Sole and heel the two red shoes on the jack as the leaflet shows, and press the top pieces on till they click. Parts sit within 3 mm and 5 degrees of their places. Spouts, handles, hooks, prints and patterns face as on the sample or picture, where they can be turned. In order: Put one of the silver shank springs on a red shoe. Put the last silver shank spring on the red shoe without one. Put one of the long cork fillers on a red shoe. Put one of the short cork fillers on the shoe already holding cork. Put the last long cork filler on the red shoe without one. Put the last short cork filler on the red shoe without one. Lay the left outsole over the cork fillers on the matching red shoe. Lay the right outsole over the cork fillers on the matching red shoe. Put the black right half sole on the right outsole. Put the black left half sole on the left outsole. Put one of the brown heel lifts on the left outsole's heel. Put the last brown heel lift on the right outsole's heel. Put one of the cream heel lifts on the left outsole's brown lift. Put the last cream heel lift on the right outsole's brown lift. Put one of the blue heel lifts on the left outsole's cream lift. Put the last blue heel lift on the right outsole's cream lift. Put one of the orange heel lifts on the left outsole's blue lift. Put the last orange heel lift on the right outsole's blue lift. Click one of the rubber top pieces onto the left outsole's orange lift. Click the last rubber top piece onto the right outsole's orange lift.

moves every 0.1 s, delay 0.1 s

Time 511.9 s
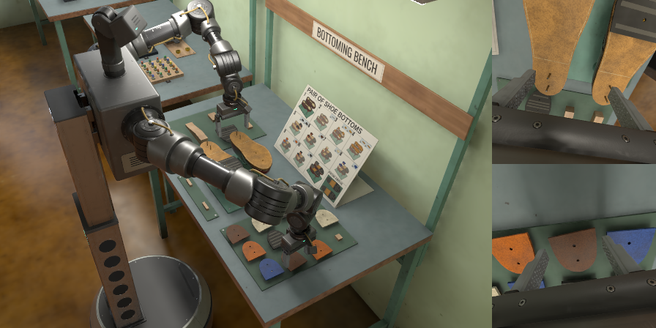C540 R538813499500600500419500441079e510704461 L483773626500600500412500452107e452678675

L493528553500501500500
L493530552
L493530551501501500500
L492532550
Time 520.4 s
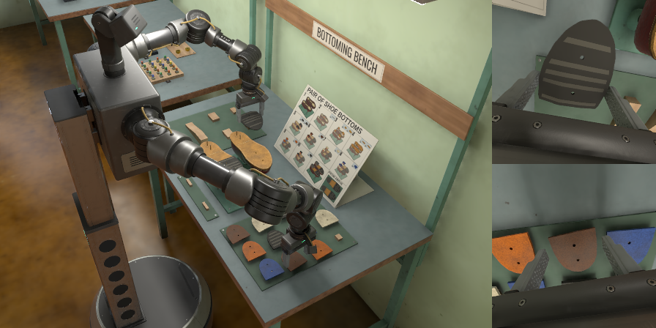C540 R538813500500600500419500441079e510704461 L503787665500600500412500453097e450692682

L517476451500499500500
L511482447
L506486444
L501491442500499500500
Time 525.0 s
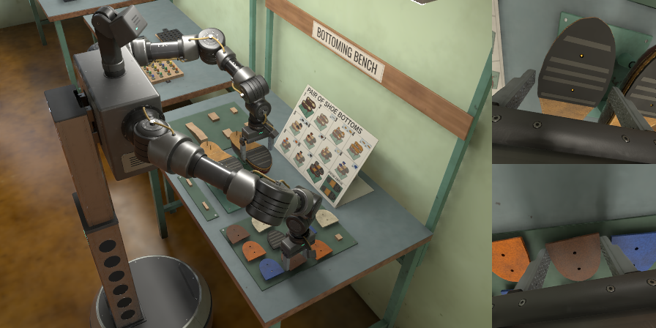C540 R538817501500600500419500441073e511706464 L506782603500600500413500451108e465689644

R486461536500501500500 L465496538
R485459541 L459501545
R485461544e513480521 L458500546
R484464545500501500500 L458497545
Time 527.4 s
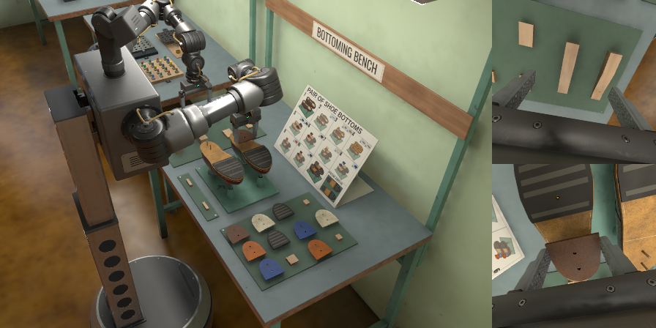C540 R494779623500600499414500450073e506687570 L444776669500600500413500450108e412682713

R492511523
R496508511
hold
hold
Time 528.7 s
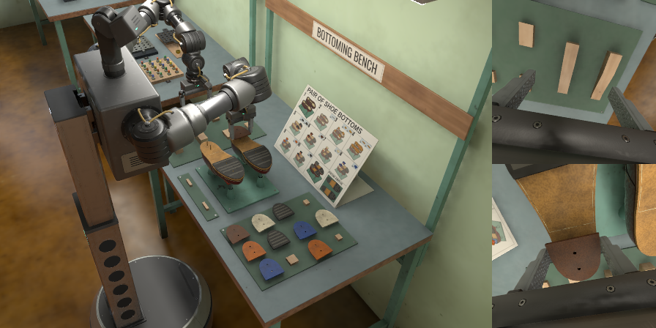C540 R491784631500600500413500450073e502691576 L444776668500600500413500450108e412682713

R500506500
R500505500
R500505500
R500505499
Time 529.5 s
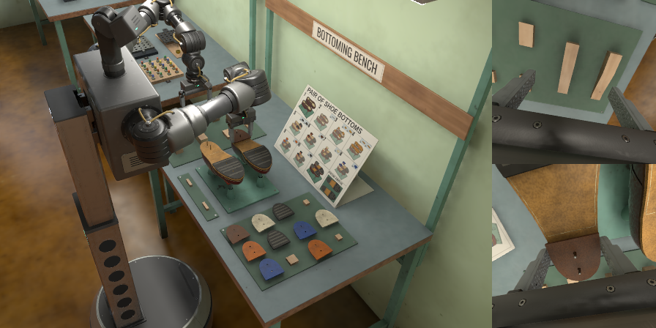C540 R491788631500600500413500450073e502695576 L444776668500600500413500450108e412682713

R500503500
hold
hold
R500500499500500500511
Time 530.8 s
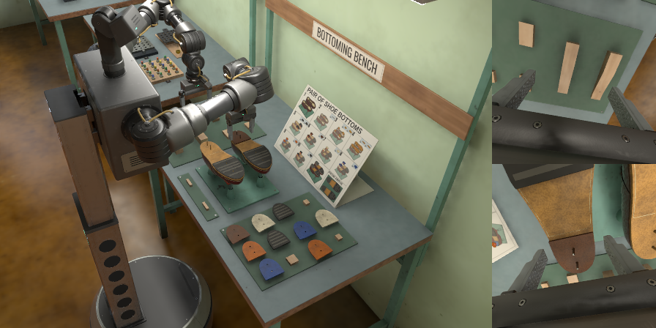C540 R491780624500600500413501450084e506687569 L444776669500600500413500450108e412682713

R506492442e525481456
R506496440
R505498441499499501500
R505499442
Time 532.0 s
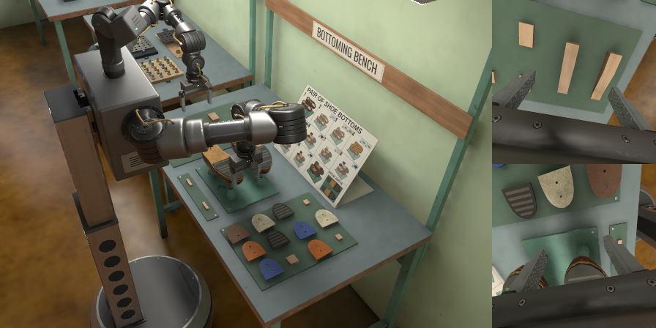C540 R496784555500600500415500447084e525687510 L444776668500600500413500450108e412682713

R493531453500499500500
R491537457
R490540460500499500500
R490540466
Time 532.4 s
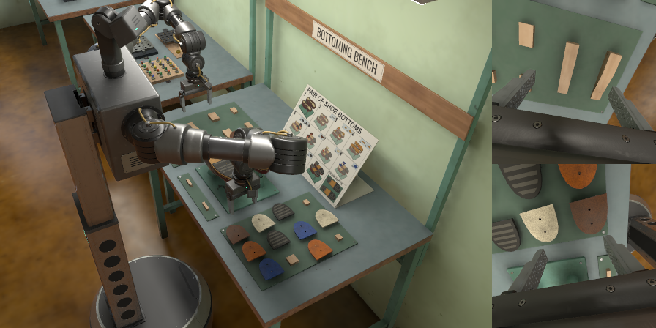C540 R493798537500600500416500446084e524701493 L444775668500600500413500450108e412682713

R492538471
R495532481
R497524489
R499513496
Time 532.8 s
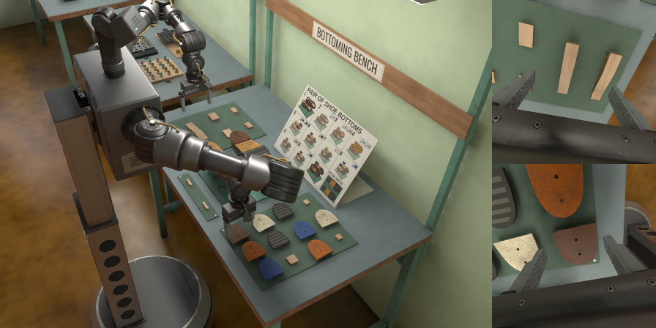C540 R490812528500600500416500446084e520712484 L444775668500600500413500450108e412682713

R500505499500499500500
hold
hold
R499499500
hold
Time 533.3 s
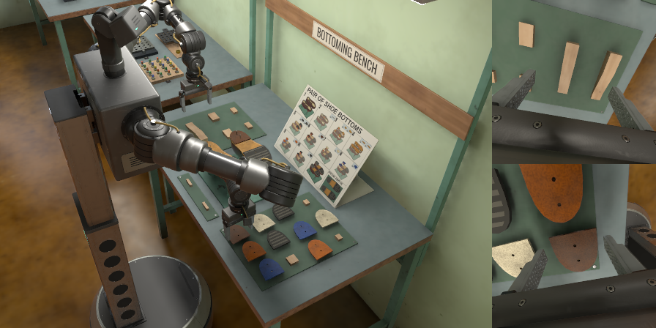C540 R490813528500600500416500445084e520713483 L444776668500600500413500450108e412682713

hold
hold
R500507501
R500513501
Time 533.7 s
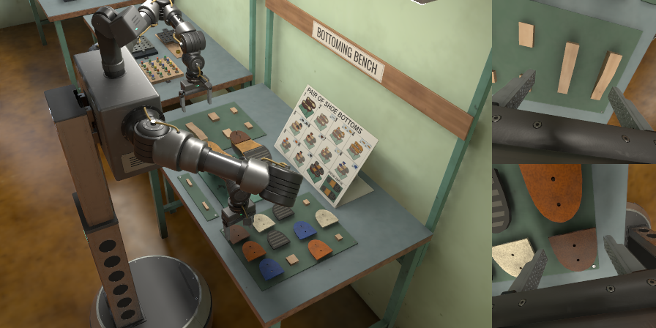C540 R490814528500600500416500445084e520714484 L444776668500600500413500450108e412682713

R500515500
R501512500
hold
R500502500
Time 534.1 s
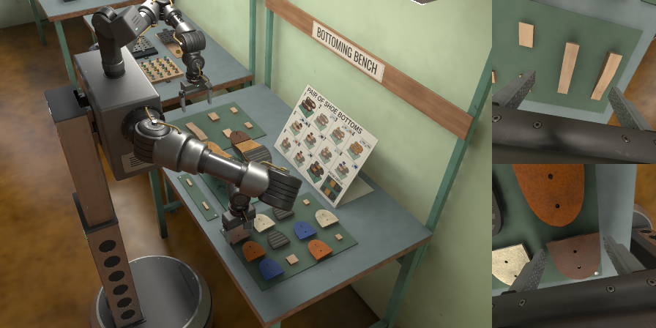C540 R490819528500600500416500445084e519717484 L444776668500600500413500450108e412682713

R499500500
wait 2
R500500500500501500487
hold
R500500500500500500500
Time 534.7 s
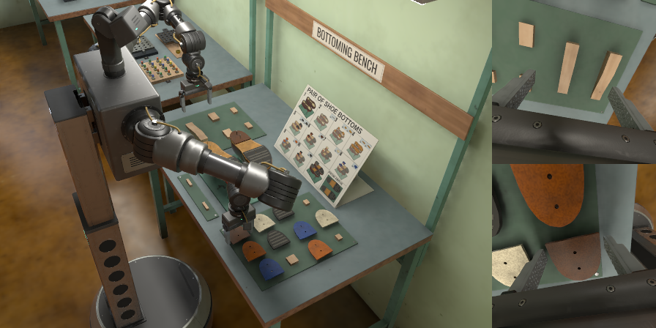C540 R490819528500600500416500446077e519717484 L444776668500600500413500450108e412682713

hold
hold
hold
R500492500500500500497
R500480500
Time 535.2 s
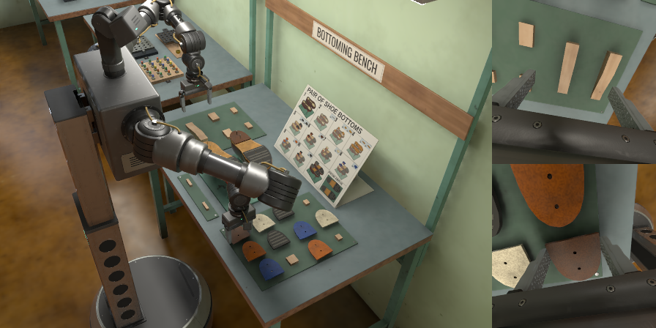C540 R490819528500600500416500445073e519717484 L444776668500600500413500450108e412682713

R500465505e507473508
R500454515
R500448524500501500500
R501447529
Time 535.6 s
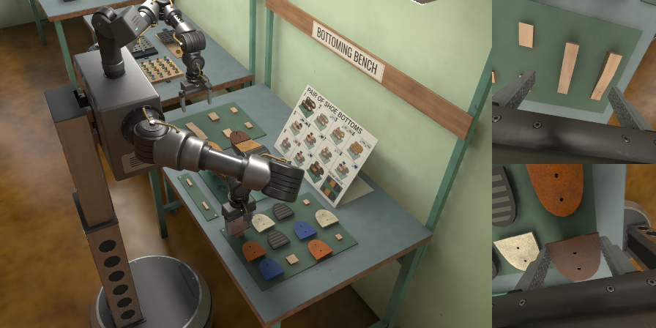C540 R490804532500600500416500446073e523704490 L444775668500600500413500450108e412682713

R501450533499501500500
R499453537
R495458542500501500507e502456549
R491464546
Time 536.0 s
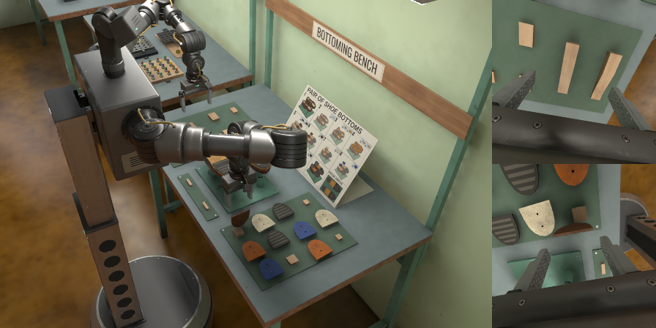C540 R490784546500600500415500447070e525686507 L444776668500600500413500450108e412682713

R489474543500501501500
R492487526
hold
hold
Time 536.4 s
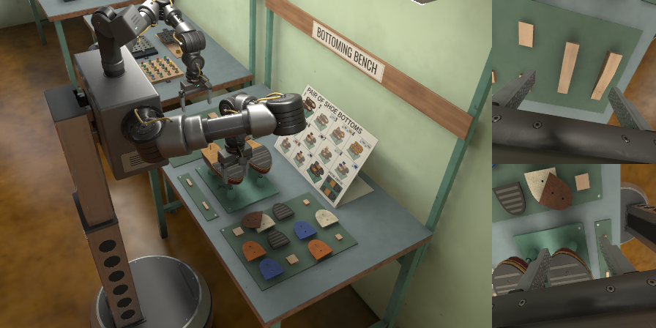C540 R486775560500600499415500448071e524679520 L444776669500600500413500450108e412682713

hold
R500501499500500500513
R502505499499498499500
R504511496499495498500
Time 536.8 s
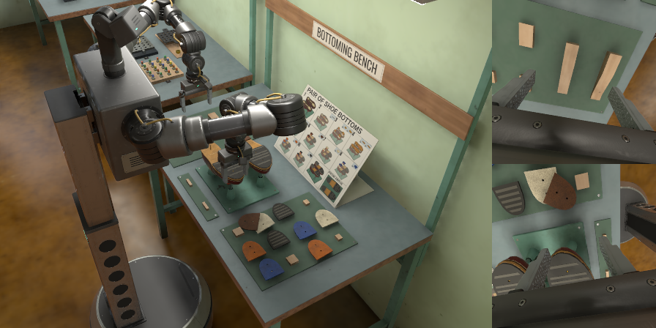C540 R487775559500600500415500448081e524680520 L444775668500600500413500451108e412682713

R508518492499490497500
R512523488499486496500
R514526485499483495500
R515528485500481495500
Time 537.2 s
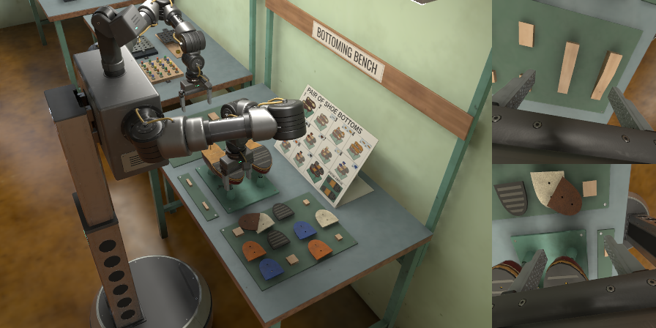C540 R490783556504600498424502435084e525688518 L444776668500600500413500450108e412682713

R516529484500481494500
R517529484500481494500
R517528484500481494500
R516529484501481494500
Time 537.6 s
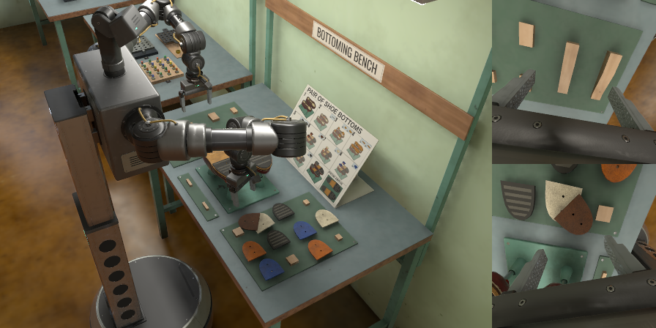C540 R497795549512599500444507418084e526699509 L444776668500600500413500450108e412682713

R513528487502481494500e495525472
R510528491502482494500
R506525496502482495500
R502522499502483496500
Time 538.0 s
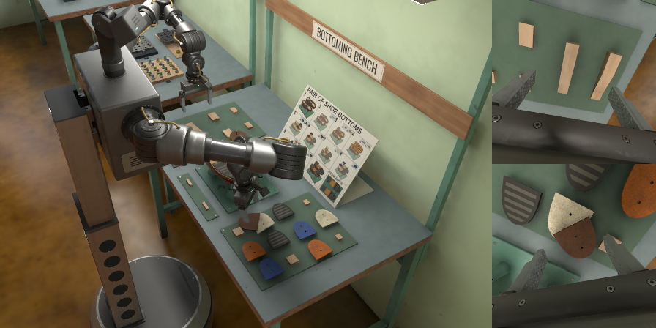C540 R502806545519598506468512406084e524710498 L444775668500600500413500450108e412682713

R501517501502487496500
R500512501501492497500
R500507501
hold
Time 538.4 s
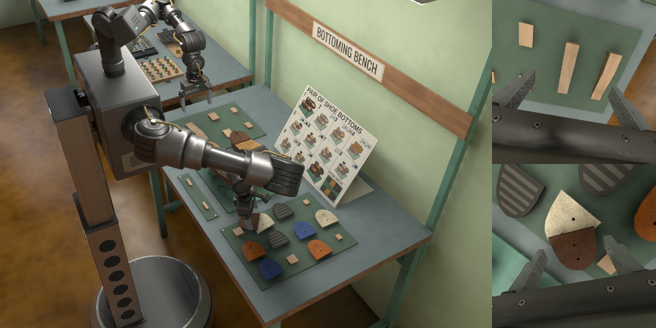C540 R503813545522597511484515402084e522715494 L444775668500600500413500450108e412682713

hold
hold
hold
R500501499
R501503500
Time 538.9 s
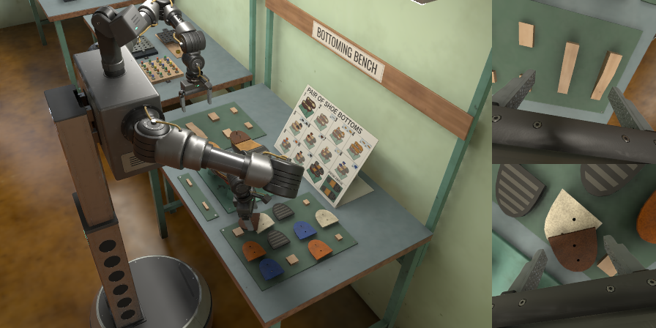C540 R503813545522597511484515402084e522716494 L444776668500600500413500450108e412682713

R501505500501500500500
R501506501
R501506501
R501506501
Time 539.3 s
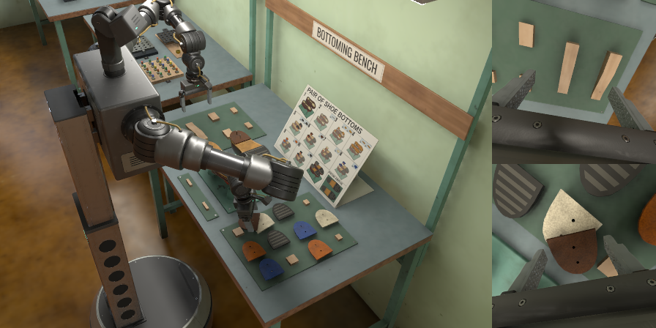C540 R503815545522597512484516403084e521717492 L444776668500600500413500450108e412682713

R501506501
R502505501501499500500
R502505501
hold
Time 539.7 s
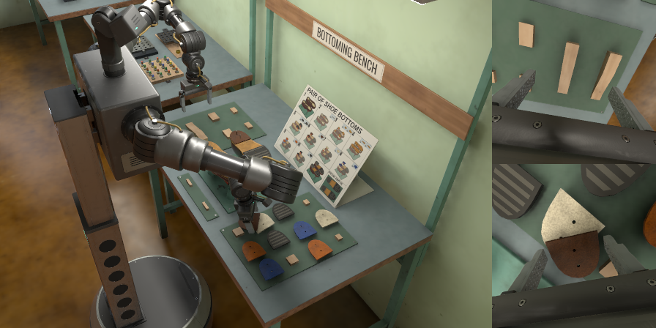C540 R504817546522597513485516403084e520719491 L444776668500600500413500450108e412682713

R500502500
hold
hold
hold
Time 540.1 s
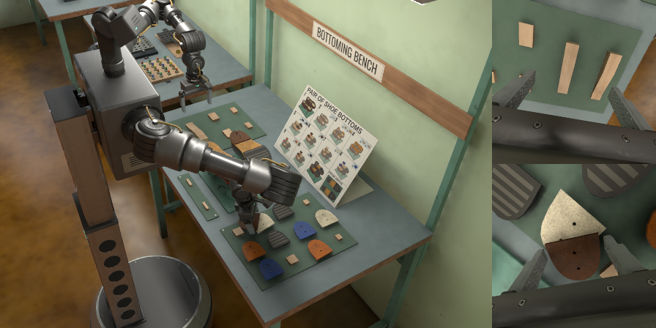C540 R504818546522597513485517403084e520720491 L444776668500600500413500450108e412682713

R500500499500500500487
hold
hold
hold
hold
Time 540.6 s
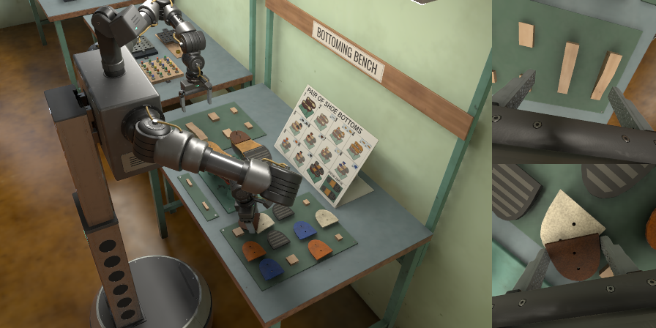C540 R504818545522597513485517403073e520720491 L444776668500600500413500450108e412682713

hold
R499493500500501500497
R499481500500502500500
R499465501500504501500e508471511
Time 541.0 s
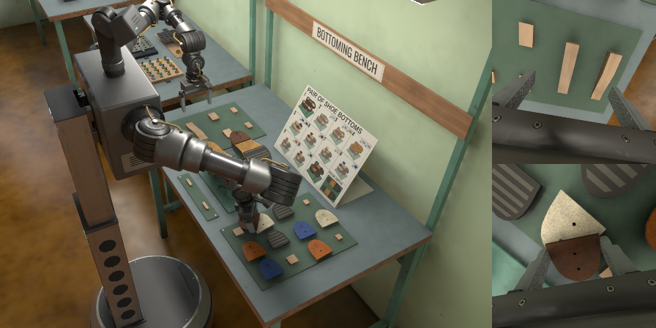C540 R504817545522597513484517403073e521717491 L444776668500600500413500450108e412682713

R500451501499507502500e511457516
R498443503498509503500e510449523
R494441510498512503500e507445535
R490442516498514504500e505443542
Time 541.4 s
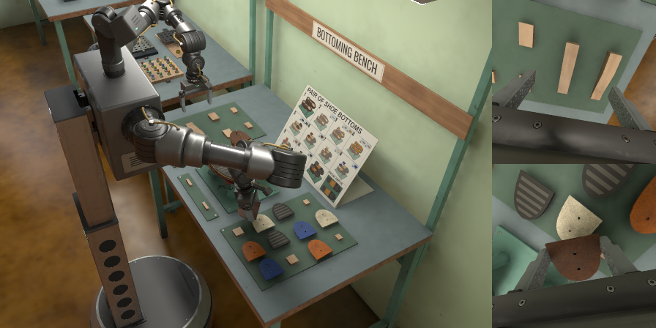C540 R503797546520597510474515405073e525699500 L444776668500600500413500450108e412682713

R486445521498514504500e499436548
R483448527498514504500e492432552
R479454533498515504500e487438553
R475462540498515505500e483452553
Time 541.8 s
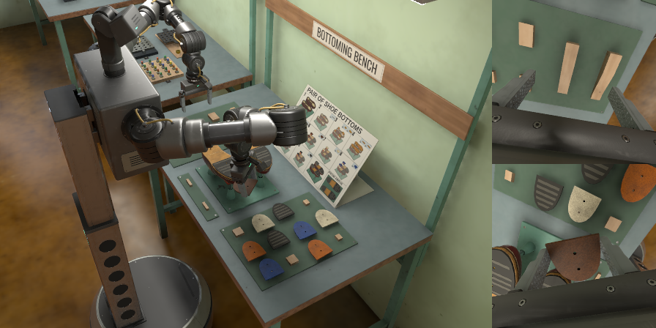C540 R497776555517598505455512411073e522674519 L444776668500600500413500450108e412682713

R471474546499514505500e482468556
R469486550500514505500
R469496552500514505500
R469505553500514505500
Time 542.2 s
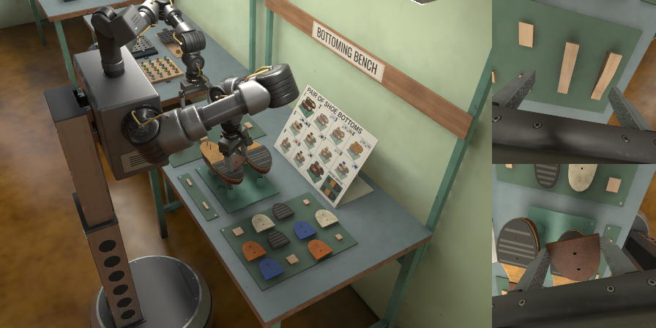C540 R486766574511599501437508422073e515665542 L444775668500600500413500450108e412682713

R468510553500514504500
R468514552501514504500e480515551
R469516551501514504500e480518546
R471518549502513504500e480521541
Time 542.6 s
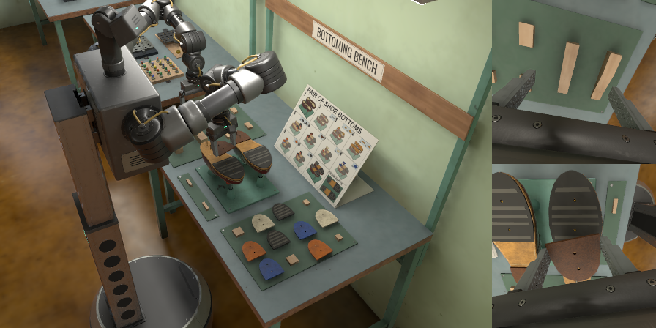C540 R473771595505600499423503436073e507671563 L444776668500600500413500450108e412682713

R473520545502512504500e482528536
R478521537502509503500e485530529
R485521525501506502500
R492516514501503501500
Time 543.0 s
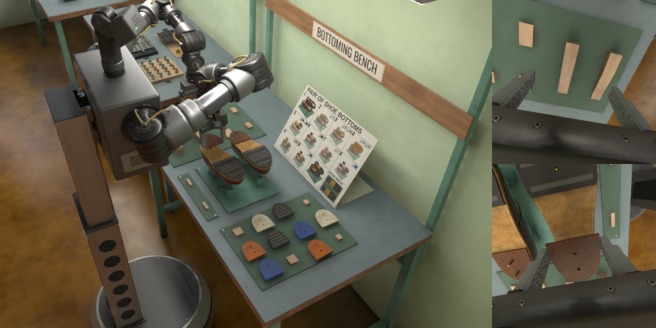C540 R463779612500600500414500449073e501682575 L444776669500600500413500450108e412682713

R497508505
hold
hold
R500500500
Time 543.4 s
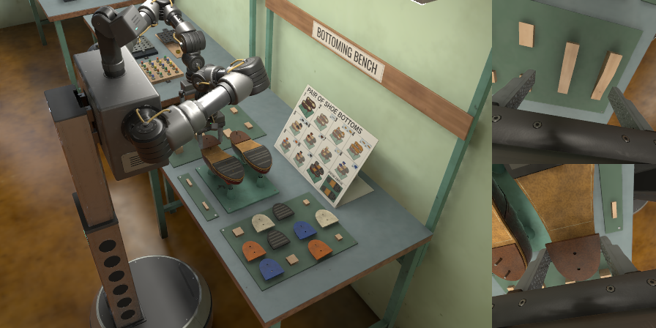C540 R462782614500600500413500450073e500684576 L444775668500600500413500451108e412682713

hold
R501501500
R501502499500499500500
R501503499
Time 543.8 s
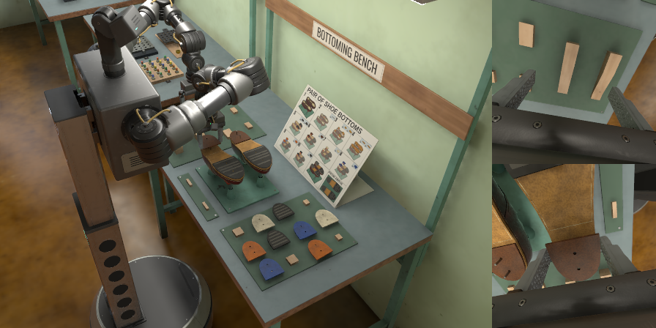C540 R462782614500600500413500450073e500684576 L444776668500600500413500450108e412682713

R500504500
R500505500
R500506500
R500506500
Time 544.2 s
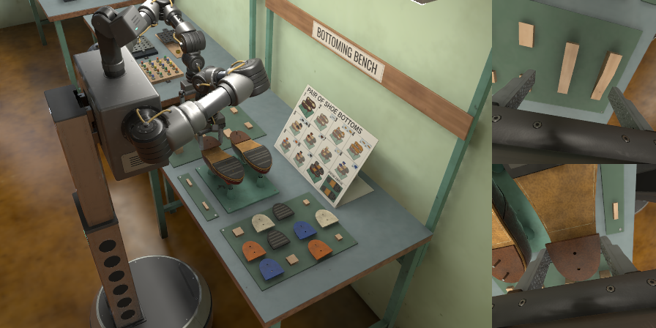C540 R462784614500600500414500449073e500686577 L444776668500600500413500450108e412682713

R500505500
R500505499
R500506499
R500506500
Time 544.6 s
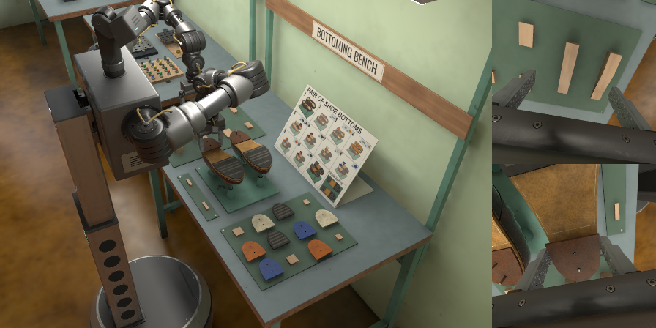C540 R462786614500600500414500449073e500688577 L444776668500600500413500450108e412682713

R500505500
R500505500
R500505500
hold
